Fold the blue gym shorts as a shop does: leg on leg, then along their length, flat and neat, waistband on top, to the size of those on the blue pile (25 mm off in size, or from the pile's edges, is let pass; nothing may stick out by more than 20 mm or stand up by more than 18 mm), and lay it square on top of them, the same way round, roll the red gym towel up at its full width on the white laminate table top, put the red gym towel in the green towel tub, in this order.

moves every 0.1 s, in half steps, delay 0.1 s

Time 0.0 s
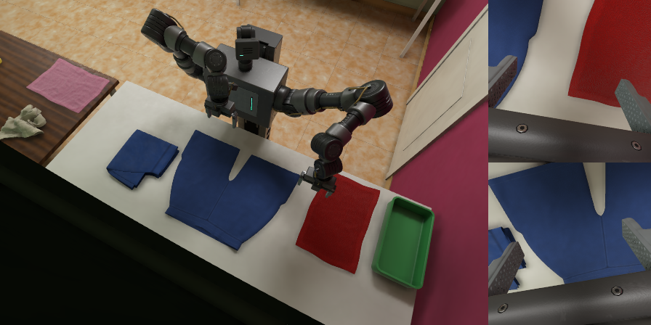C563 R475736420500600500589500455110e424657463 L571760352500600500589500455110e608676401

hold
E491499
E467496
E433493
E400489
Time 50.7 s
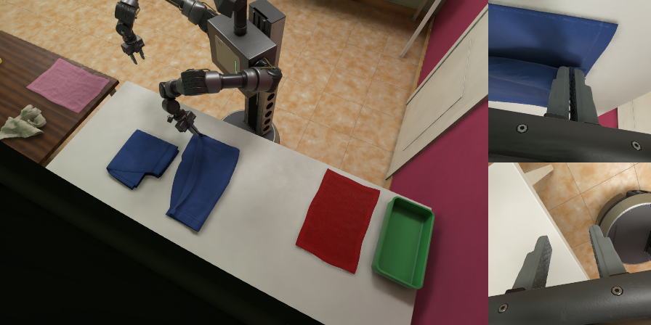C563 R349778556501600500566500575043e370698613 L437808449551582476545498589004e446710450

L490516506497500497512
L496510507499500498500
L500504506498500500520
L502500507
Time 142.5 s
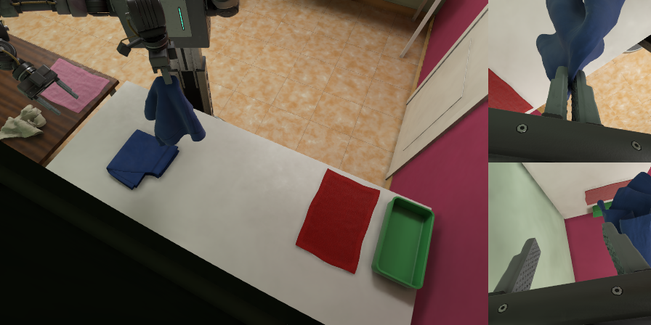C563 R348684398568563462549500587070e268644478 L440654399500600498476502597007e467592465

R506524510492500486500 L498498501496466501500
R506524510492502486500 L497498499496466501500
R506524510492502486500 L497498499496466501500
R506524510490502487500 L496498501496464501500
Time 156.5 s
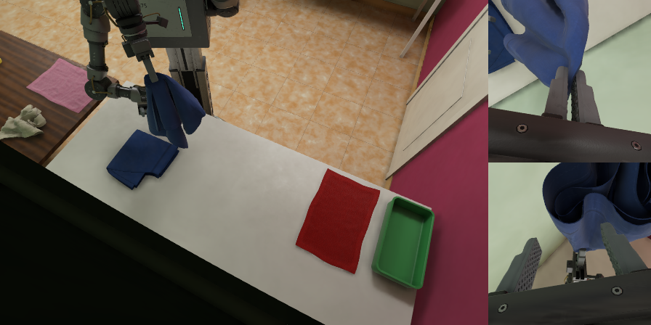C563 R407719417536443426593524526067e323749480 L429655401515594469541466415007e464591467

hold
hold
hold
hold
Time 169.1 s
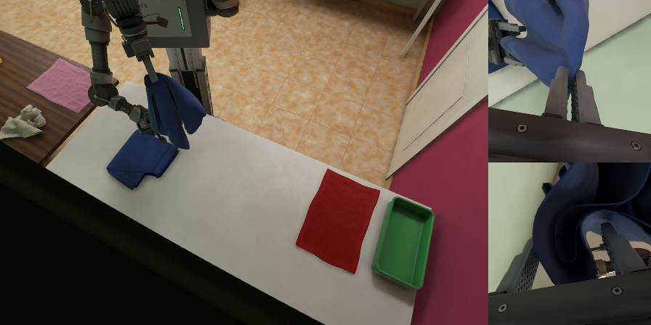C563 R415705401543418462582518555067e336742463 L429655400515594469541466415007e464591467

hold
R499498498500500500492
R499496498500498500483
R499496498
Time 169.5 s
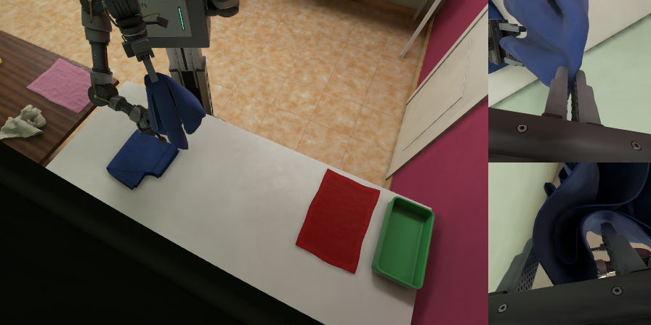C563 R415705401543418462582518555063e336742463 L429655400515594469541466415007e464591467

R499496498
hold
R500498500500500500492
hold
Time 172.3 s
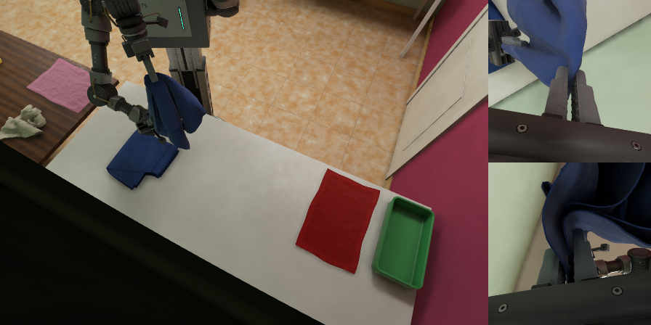C563 R415705401544419462581518555010e335742463 L429655400515594469541466415007e464591467

R500498500500500500495
R500498500500500500495
hold
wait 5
R499496503503500503500 L506498500
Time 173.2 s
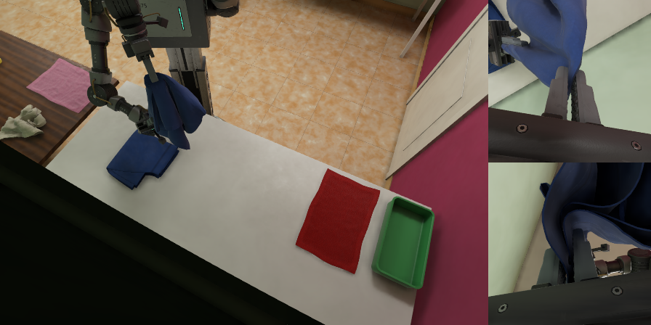C563 R415704401544419462581518555009e335742463 L429655400515594469541466415007e464591467

R497492503507498506500 L514496499501500502500
R497488503510498509500 L519496499
R498488501511498511500e457476484 L519496499
R498486501511498511500 L520496496501500502500
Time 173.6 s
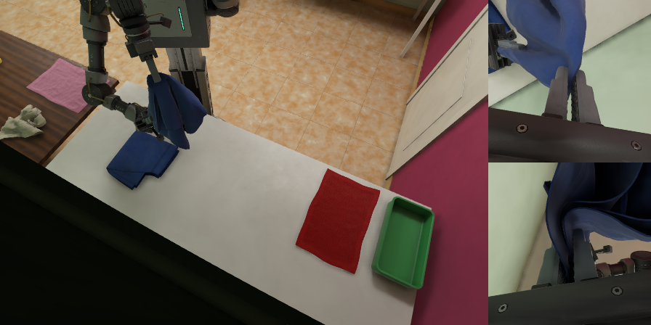C563 R415702401548424457580518557009e328739461 L432655400514594470541466415007e467591467

R496486501511498511500 L519496495e514496503
R497486503511496511500 L521498494503498501500e511496502
R495486504511496513500 L521498494e513498499
R497484503511496513500 L521498494501500502500e516500496
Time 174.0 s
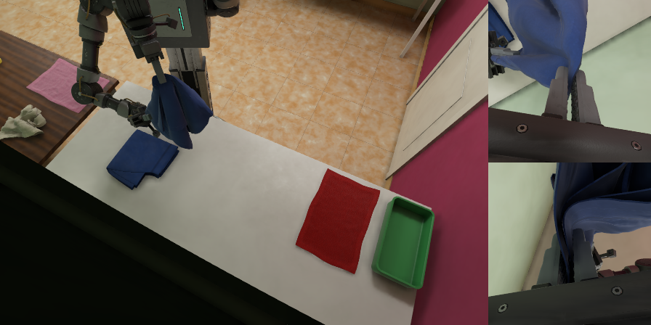C563 R414700401555431453577520561009e320734459 L436654399513595471542468415007e470590467

R497484503514498514500 L521500492501500502500e516502496
R497482503514498514500 L522500489503500501500e514502497
R494482502514496514500 L522500489e512504493
R494482502514496514500 L519502488501500502500e512504493
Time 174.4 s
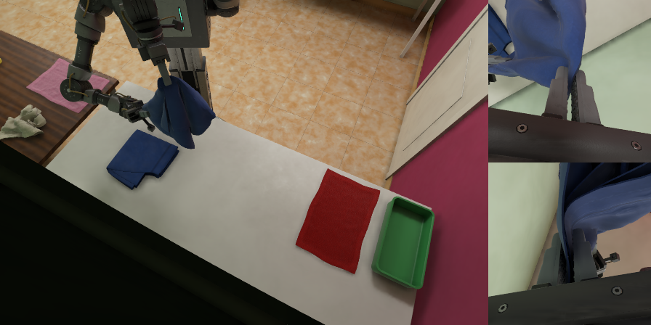C563 R413696402562442447574521564009e311727457 L441655396512595472542470415007e473591466

R497484503515496516500 L518504486501500502500e512504493
R497482503515496516500 L520504486503500501500e510504492
R495482504515496516500 L520504486503500501500e507506491
R494480502515496516500 L518504485e507508491
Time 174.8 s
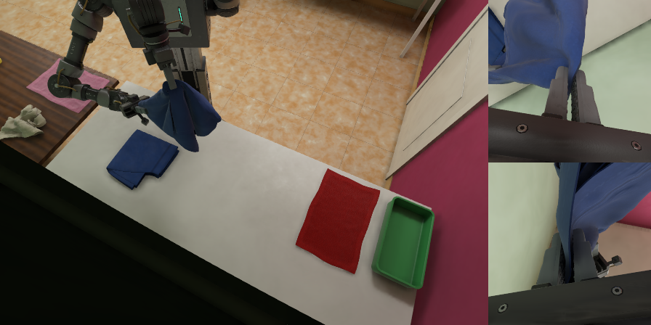C563 R412693402569455444570522568009e304720456 L445656393511596473542471414007e475592464

R496480501515496516500 L517504483501500502500e505508492
R494480502515498516500 L514504482
R495480504517498517500 L514508482503500501500
R497480503517496517500 L512508480
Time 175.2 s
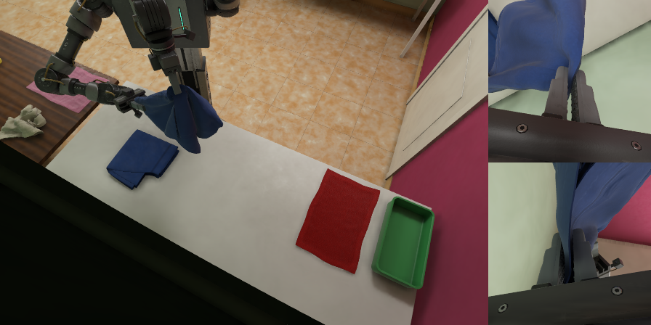C563 R411690402574468441566522572009e299713454 L447657390509596474542472414007e476593462

R496480501517496517500 L512510480501500502500
R494480502517496517500 L509510479501500502500
R495478504515496518500 L509510479501500504500
R495480504515496518500 L509510486
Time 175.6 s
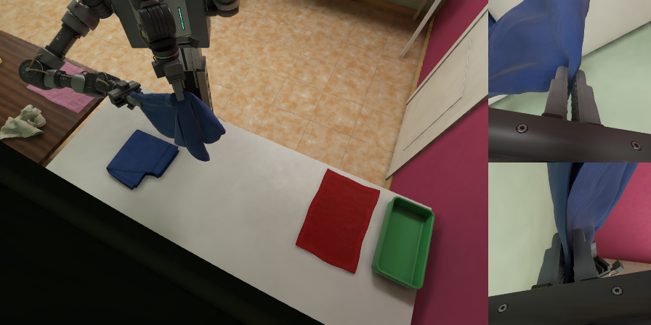C563 R411685403579486440561521576009e292697451 L450660385507597475543475413007e476596458

R497480503517496517500 L510512492503500501500
R497480503517496517500 L512514498503500501500
R495480504517496517500 L510514498
R494480502517496517500 L510512498501500502500
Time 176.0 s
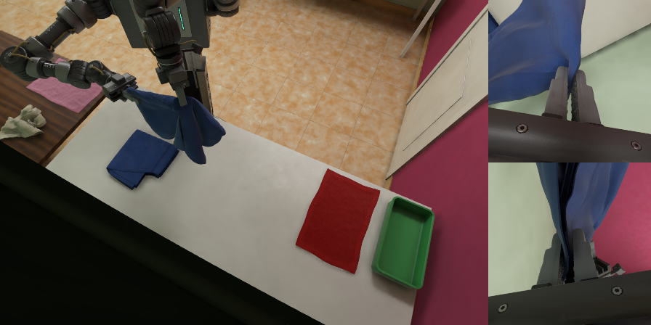C563 R410681403581502442557518580009e288680449 L452663384506597477543476413007e478598457

R495480504517496517500 L507514497501500502500
R495480504515496518500 L506514498503500501500
R495480504515496516500 L504514500503500501500
R494480502517496515500e505418502 L503514501
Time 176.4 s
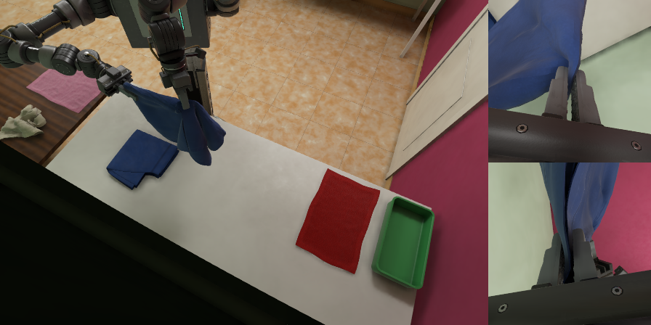C563 R409677404582518445553515584009e288663448 L453666383505598478543478412007e480599455

R494480502517496517500e510418503 L503514501501500502500
R497482503515498518500e510428503 L503514501501500502500
R497482503515498516500e512438504 L503514501503500501500
R495482504514498514500e511444506 L498516501503500501500
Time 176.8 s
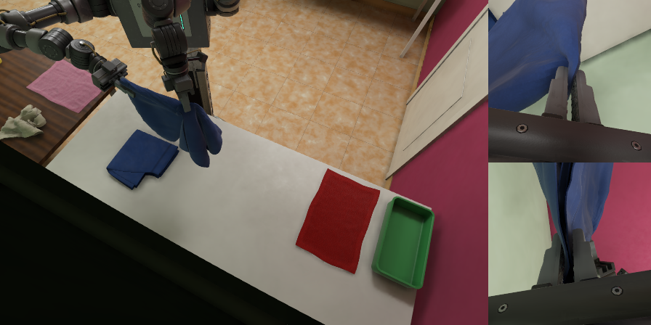C563 R408674404580533450549511586009e290648449 L453669383504598479543480412007e483601453

R494482502514496514500 L496514501
R494482502514496514500 L496514501501500502500
R494482502514498514500 L497512503
R497484503514498514500 L497512503501500502500
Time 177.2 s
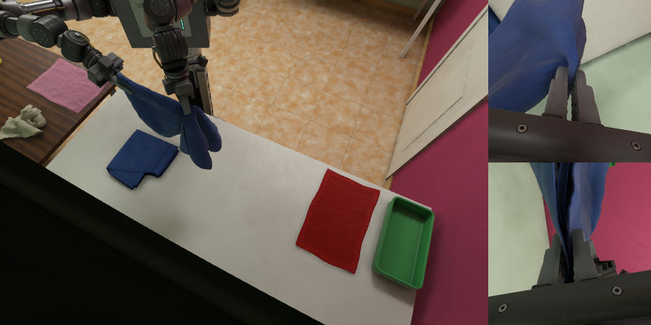C563 R407671404578543455546508588009e292641450 L452672383502598480544481412007e483602453

R498484505512496515500 L497512503503500501500
R497484503511498513500 L495512504
R494484502511498511500 L493512505501500502500
R494486502511498511500 L493512505
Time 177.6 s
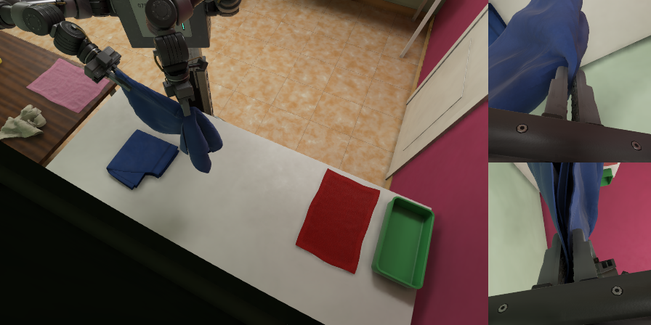C563 R407668405574554461545504589009e295633450 L451675384501598482544483412007e484603451

R497486503511498511500 L493510505
R497486503511498511500 L495508504502500499500
R497488503508498510500 L497506503
L497504503
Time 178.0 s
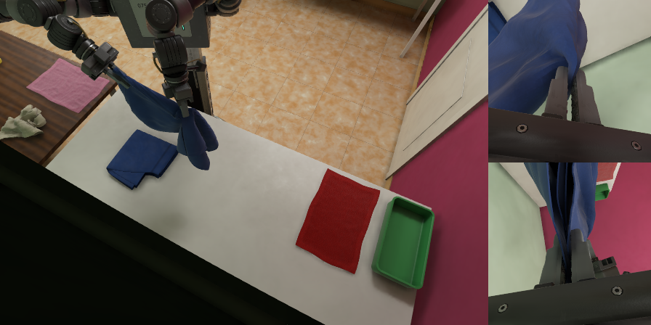C563 R406665405570563467543500590006e299627450 L450677384500598482544484412007e485604450

L498502501500500500500
L500500500
hold
hold
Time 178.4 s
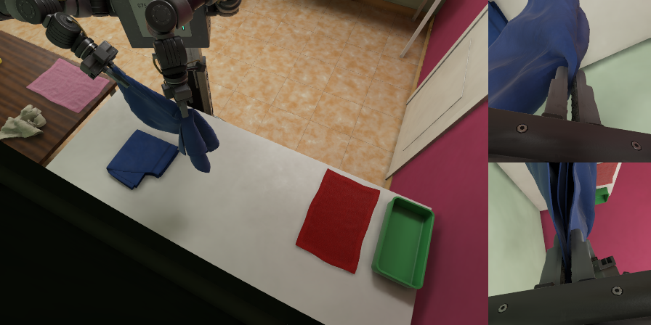C563 R406665405570564467543500590006e299626451 L449677384500598483544485412007e485605450

hold
hold
hold
hold
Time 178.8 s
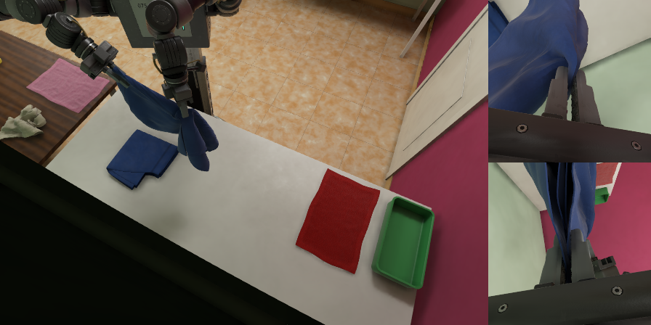C563 R406665405570564467543500590006e299626451 L449677385500598483544485412007e485605450

hold
hold
hold
L501500502
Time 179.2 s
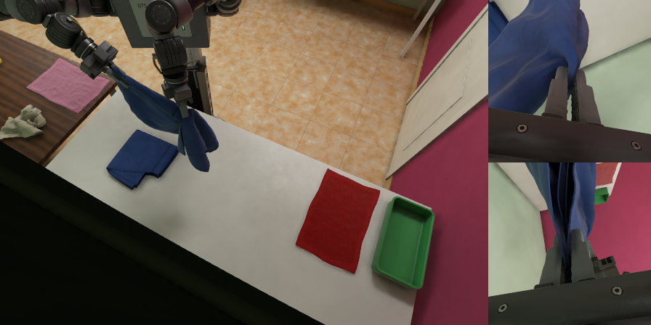C563 R406665405570564467543500590006e299626451 L449677385500598483544485412007e485605450

R499496503501500504500 L498504505
R500494504505500509500 L494508507
R500492504508498514500 L490514508499502498500
R499494503509500518500 L490522508
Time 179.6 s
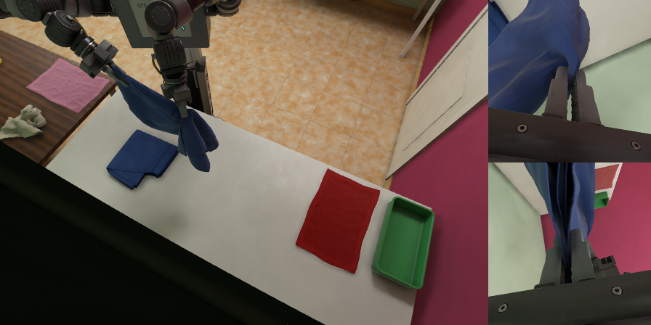C563 R406664405567567469542500591006e301625450 L448678385500598483544484412007e485605450

R499496503508500521500 L490526508e499506496
R499496503508500521500 L490524508e500506496
R498494505510500520500 L487522510e500506494
R498494505510500520500 L487524510e499508492
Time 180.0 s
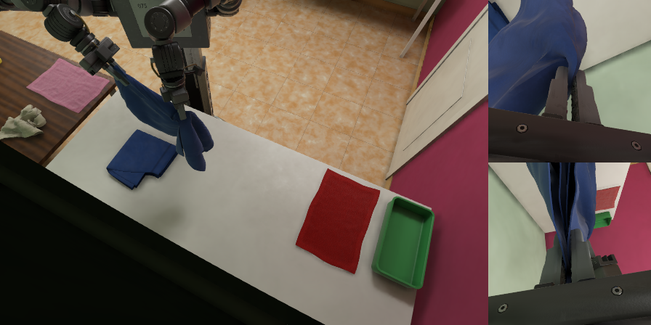C563 R406663406557578474542500591006e308618450 L446684387500598482543484411007e485606449

R498494505511500522500 L485524510
R497496503509500522500 L485524510
R497494503509500522500 L485522510
R497496503508500521500e551464510 L487522510500500500518
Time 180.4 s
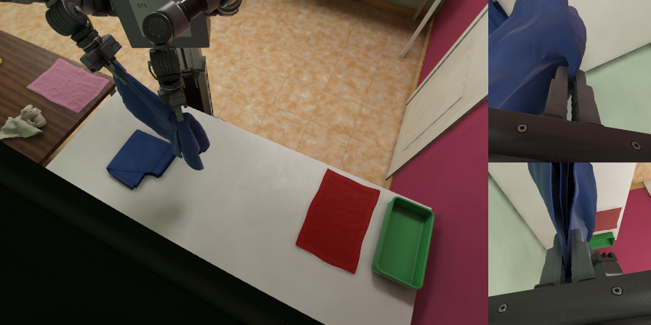C563 R405663406543588480542500591006e320609451 L442689389500598483543484411007e485609447

R497494503509500518500 L490514506
R497494503508500516500 L495506504500500500534
R495494504506500515500
R498496505506498515500 L501498502500500500522
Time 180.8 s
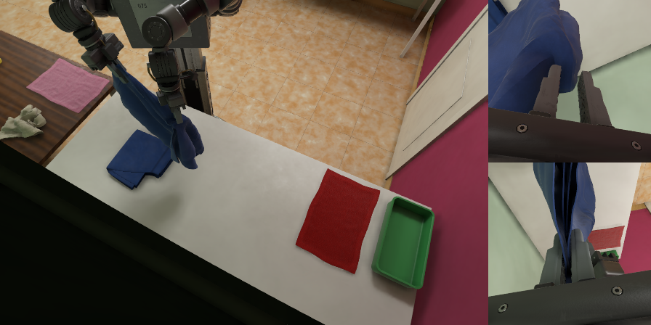C563 R405662407533593485542499591006e329604452 L441691390500598482544484411035e485610446

R498494505505492513500 L505488502
R500494504505486513500 L510476503
R500494504505482513500 L511470502
R500494504506480515500 L515468501500500500511
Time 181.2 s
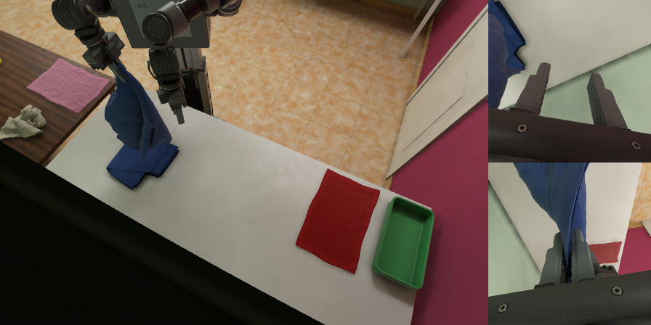C563 R404661407524597492534500594006e337600454 L442687390500598483544484411043e486608448

R499494503504474516500 L525470499
R499494503501468514500 L536470499500500500508
R499494503501464514500 L542470497
R500494504502464516500 L542470497500500500508
